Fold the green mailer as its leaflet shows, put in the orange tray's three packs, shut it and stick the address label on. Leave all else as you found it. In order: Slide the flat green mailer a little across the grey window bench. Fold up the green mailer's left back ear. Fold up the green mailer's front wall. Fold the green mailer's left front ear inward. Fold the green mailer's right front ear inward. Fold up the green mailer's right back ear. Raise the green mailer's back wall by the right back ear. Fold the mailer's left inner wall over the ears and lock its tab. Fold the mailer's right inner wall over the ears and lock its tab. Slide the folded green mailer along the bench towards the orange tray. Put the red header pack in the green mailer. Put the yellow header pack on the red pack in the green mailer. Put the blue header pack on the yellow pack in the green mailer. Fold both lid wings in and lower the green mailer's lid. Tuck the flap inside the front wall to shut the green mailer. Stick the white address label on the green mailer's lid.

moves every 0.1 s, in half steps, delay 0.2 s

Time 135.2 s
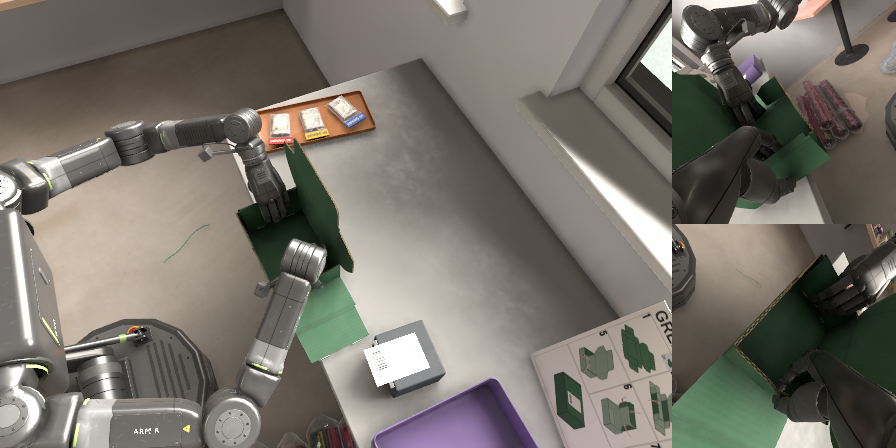C560 R494757360539590481464534587040t519544624i522557622m498643611r484633608l472600605e457723282 L460757408504600493457508590021t515463625i521428625m504428625r487427621l473431609e379732442

Lt504469482i499514495m500507498r500504499l500502500
L503490494499500498500t504472484i500514495r500503500l500502500
Li500515495r500503500l500502500
Lt504471483m501505498l500502500
L503492494503500501500m501506498r500503500l500502500
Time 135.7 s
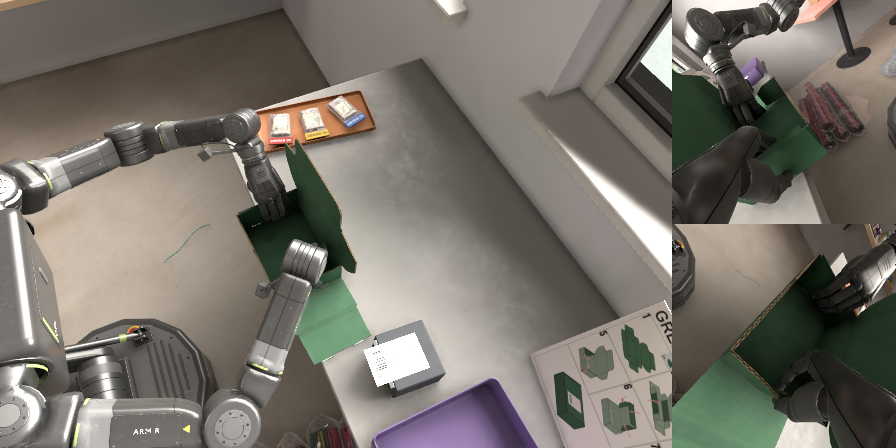C560 R495757360539590481464533587039t519544624i522557622m500640613r484633608l472600605e457723281 L460758409504600491456510589004t516455622i520436624m504436623r487432620l473433609e377733442

L501494495512500505500i500516495
L500496493518498508500t503471483r500503500
L500498493519498510500i499516494
L499498494514498508500m500507497r501503500
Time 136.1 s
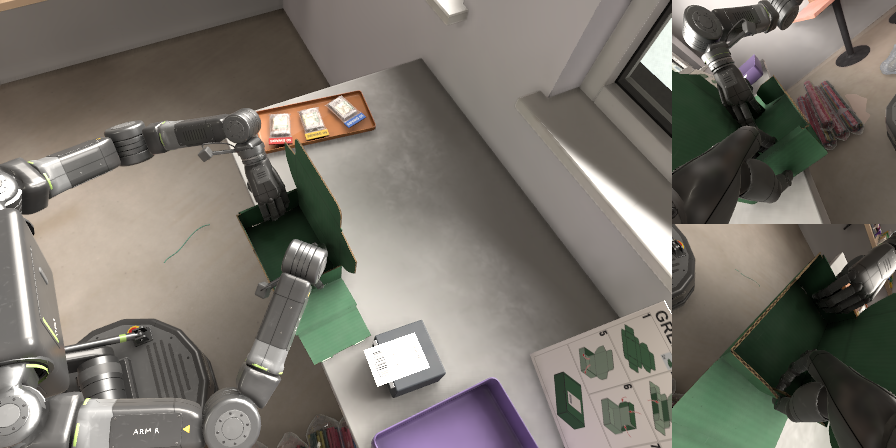C560 R495757360539590481464533587039t519544624i522557622m500640613r484633608l472600605e457723281 L460758409503600494456506590004t516455622i521436624m504436623r487435621l473435609e378732442

L497500495507500505500
L498500497
Lt504470483m500507498r500504499
hold
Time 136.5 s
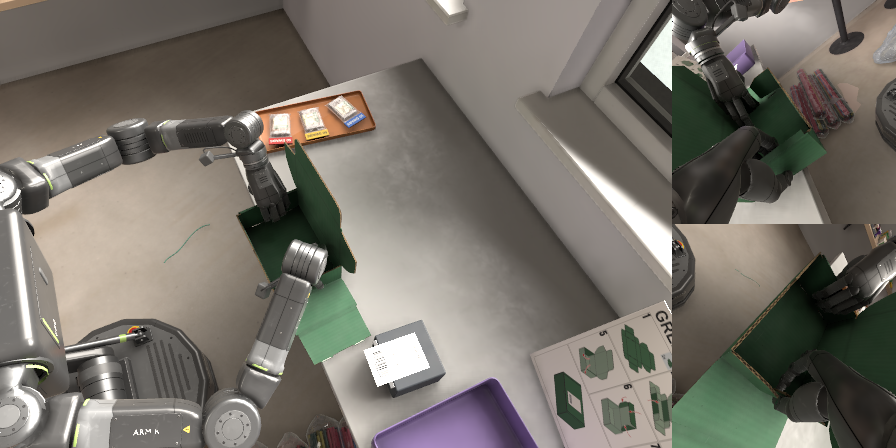C560 R495757360539590481464533587039t519544624i522557622m500641612r484633608l472600605e457723281 L460758408498600504455496589003t515455622i520437624m504436623r488436621l473435609e380730441

Lt503473486i500514496m500506499
L500502496503500501500t502480491i500509498m500504499r500503499
L501504495t501487495i501505499m500502500r500502499
L501508495504500502500t500491497i501503500m500501500r500501500
L501510495t500493498i500501500m500499500
Lt500495498i499500500r500499500
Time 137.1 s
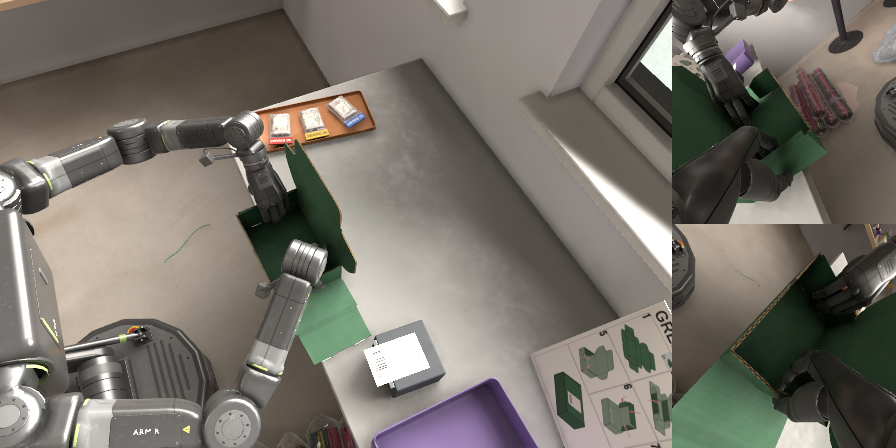C560 R495757360539590481464533587039t519544624i522557622m499641612r484633608l472600605e457723282 L460757408498600505455495589004t515456623i520437624m504437623r488437621l473435609e381730441

L500508496t500496498i500499500
Lt501497499m500498501r500500499
Lt500496499r500499500
Lt501496499
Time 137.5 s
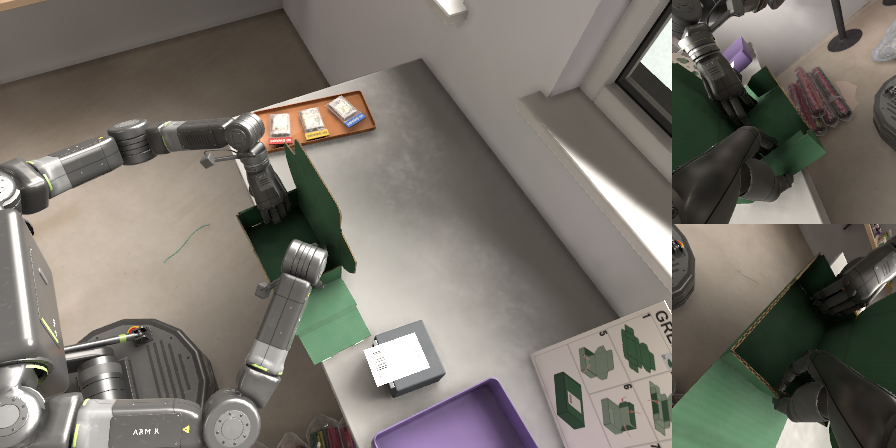C560 R495757360539590482464533587039t519544624i522557622m499641613r484633608l472600605e457723282 L460758408497600506455493589007t514458623i520436625m504436623r488436621l473435609e381730441

Lt501496499
Lr500499501
L500500496499500498500t500498499
L500498496496500498500t500499500r500501500
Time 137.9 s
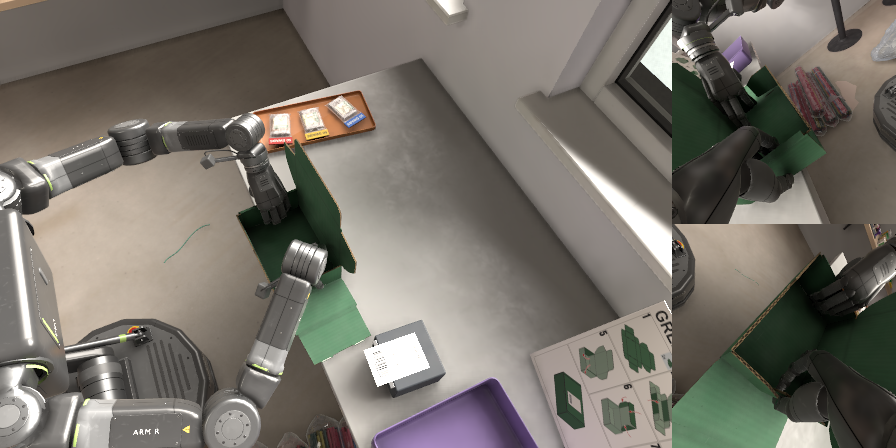C560 R495757360539590482464533587039t519544624i522557622m499641612r484633608l472600605e457723282 L460759408497600506455493589009t514459624i521435625m504434624r488435621l473435609e381730441

L500496496494500497500t500501500i500499500m500499500r500500499l500499500
L500494496491500496500i500498500m500498500r500499499l500498500
L501494497493500495500t500501499i500497500m500497500r500497500l500497500
Lt501500499i500497500m500497500r500497500l500496500
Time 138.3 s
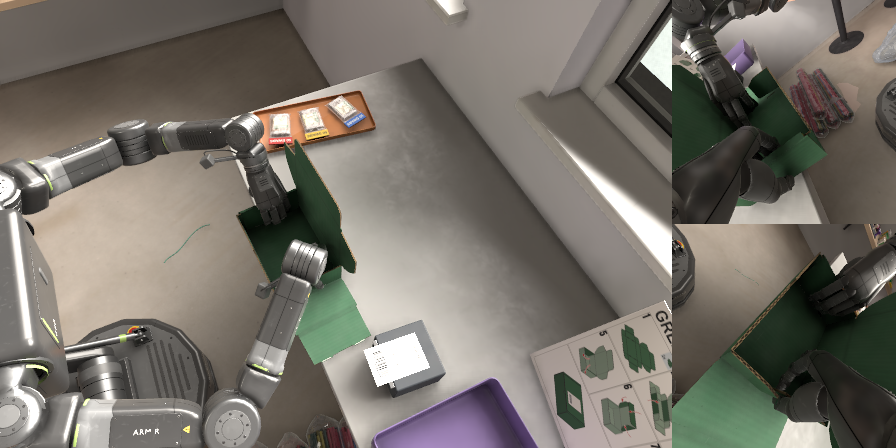C560 R495757360539590482464533587039t519544624i522557622m499641612r484633608l472600605e457723281 L460758407498600504455496589013t514462625i521434625m504434624r487435621l473435609e381731441

Lt501512499i500491500m500491500r500492500l500492500
Lt501518499i500488500m500490501r500490500l500492500
Li500488500
Lt500508500i500494500
